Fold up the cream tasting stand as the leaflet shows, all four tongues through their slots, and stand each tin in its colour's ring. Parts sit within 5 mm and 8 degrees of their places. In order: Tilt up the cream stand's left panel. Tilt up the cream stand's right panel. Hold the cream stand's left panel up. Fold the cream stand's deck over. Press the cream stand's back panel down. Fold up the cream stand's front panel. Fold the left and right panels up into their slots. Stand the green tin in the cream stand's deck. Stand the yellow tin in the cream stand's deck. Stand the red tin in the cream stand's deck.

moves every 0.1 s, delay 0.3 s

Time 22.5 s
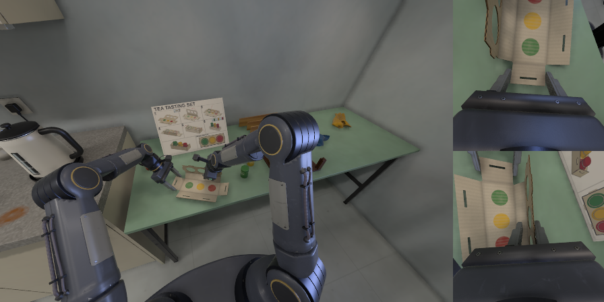C544 R472655372459583539513463592025e529548308 L436667363549587493486500401072e408577299

R500465515484501502500e508505509
R500478526483500503500e500516524
R502495534482500503500e493529538
R503506537482500502500
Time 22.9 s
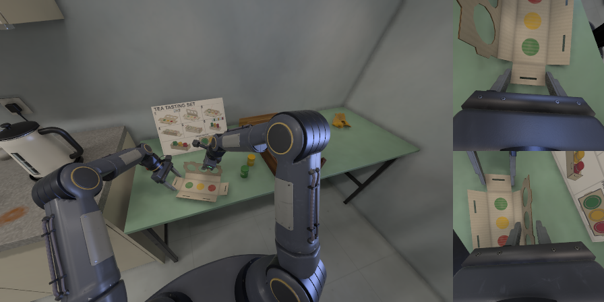C544 R471642376458587526514478597039e533547307 L436667364549587493486500401072e408577299

R503512532482500503500
R501521513483500503500
R501528495484500503500
R500517479487500502500
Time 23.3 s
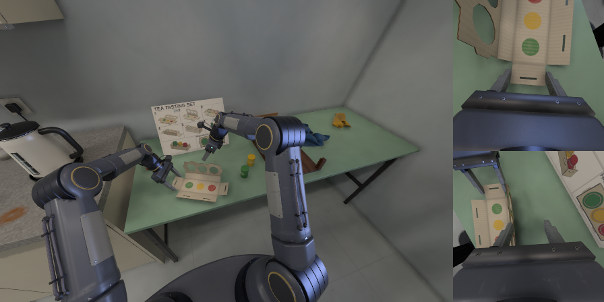C544 R472640389455589505514502599065e531557321 L436667363549587493486500401072e408577299

R501502470490500501500
R501498464491500501500
R500502464492500502500
R500508467492500501500
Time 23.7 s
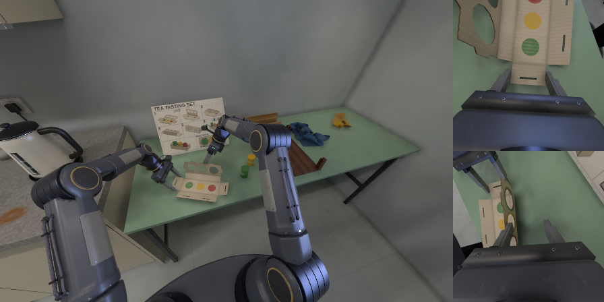C544 R472649386452586482514528595065e530569331 L436667363549587493486500401072e408577298

R499512470493499501500
R498513475
R499514480499500500500
R499514484
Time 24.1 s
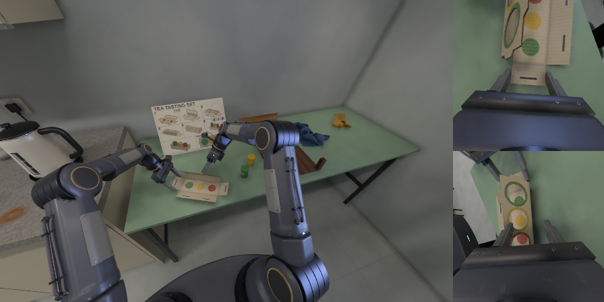C544 R472651373450582472514539591065e533565328 L436667363549587493485500401072e408577299

R499513488
R499511492
R500510494
R500507496
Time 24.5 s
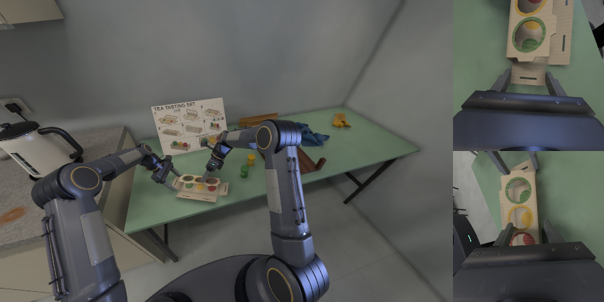C544 R471658364450581469513542590065e533564327 L436667363549587493485500401072e408577299

R500505497
hold
hold
hold
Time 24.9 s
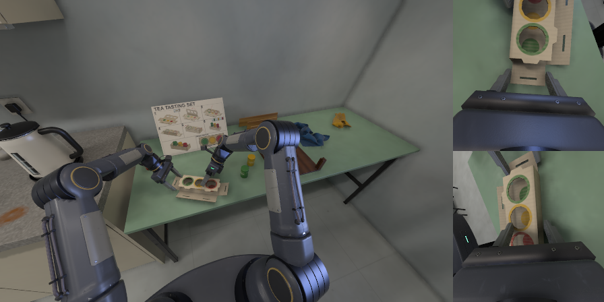C544 R471662362450581469513542590065e533565328 L436667363549587493485500401072e408577299

hold
hold
L500499499500499500512
hold
L500499499500500500500
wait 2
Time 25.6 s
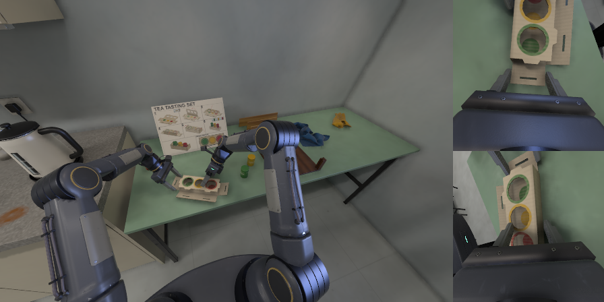C544 R471662362450581469513542590065e533565328 L436667363549587493486500401072e408577299

hold
L500492499
L499479500
L499472495501501501500
L499473484501500503500
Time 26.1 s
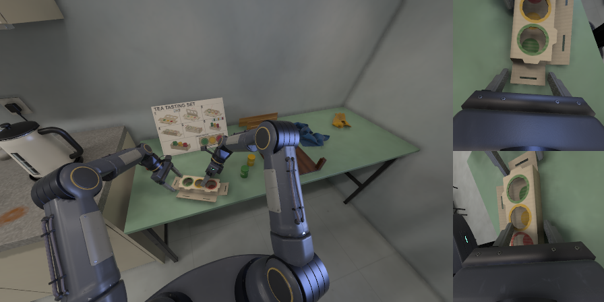C544 R471662362450581469513542590065e533565328 L436666363549587493486500401084e408577299

R500500499500500500497 L499482474502500506460
R500500499499500500500 L500492466503500508460
R500500499497500500500 L501499463504500508460
R500500499497500501500 L502501462504500508500
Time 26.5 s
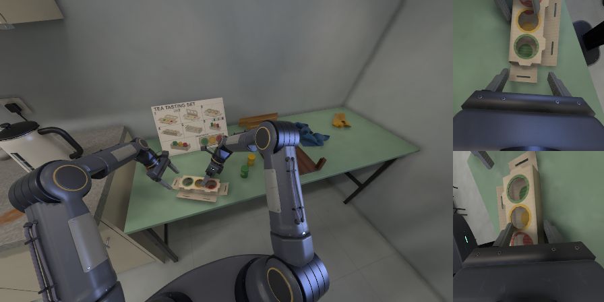C544 R471662362450581469513542590065e533565328 L435656359546588494486501401084e408570294

R500500499497500501500 L506502464503500507500e503478474
R501500499496500500500 L513502466503500505460e504482477
R501500499497501500500 L521502471503500502460e506487483
R500500499497501500500 L529503477502500499460e506492491
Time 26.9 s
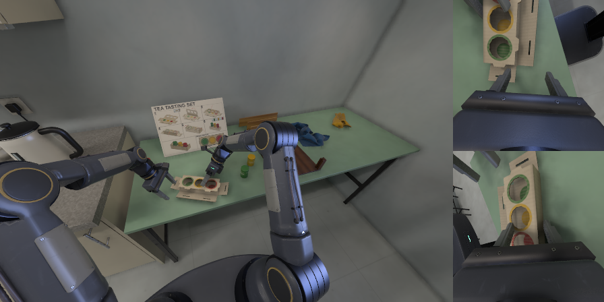C544 R471662362449579466512546588063e533566329 L436656343535594500486505401066e410556281

R500500499 L535504483501500497462e505497499
R500500499 L538504487500501495500
L537507490500501494500
L534513493500500495500
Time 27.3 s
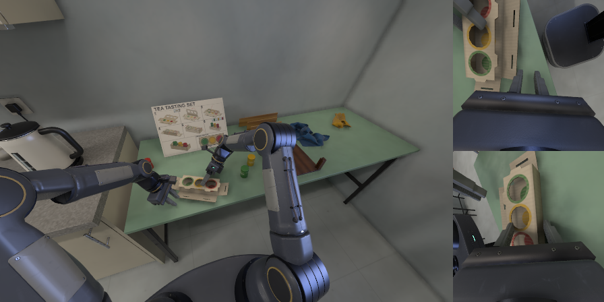C544 R471662362449577462513550585063e533568331 L446657332534594504486509401016e412550273

L529517497500500496500
L524517501500501497500
L516512508500500498500
L510507515
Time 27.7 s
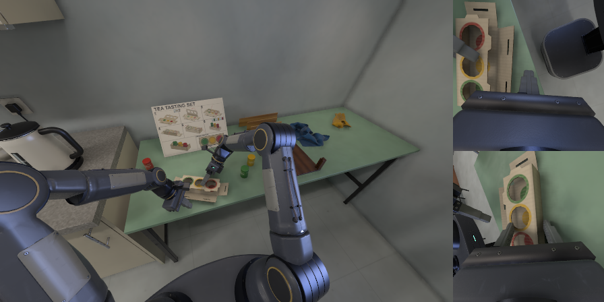C544 R471662362449577462513551585063e532568331 L461662328541591503486510402000e414551276

L505502516
L502498513
L501495509499500500500
L501493506497500500500
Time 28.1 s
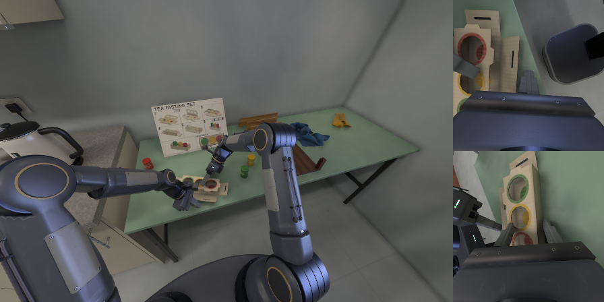C544 R471662362449577462513551585063e532568331 L468667333543590503486510402000e416556284

L501492507496500500500
L501493508497500501500
L501494509497500501500
L502494511497500501500
